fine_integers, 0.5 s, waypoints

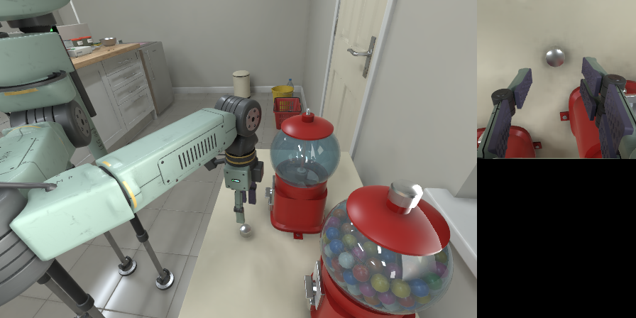R 627 97 100, 0 0 -100, -10 100 0, 56. Base. Camera 786 -268 520, -34 75 -57, 93 37 -6
62690,9748,9957,1556,-31363,-54,5558,0,0,0

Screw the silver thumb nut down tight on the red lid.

62710,9700,3341,1518,-31388,3,5557,-2,5,1
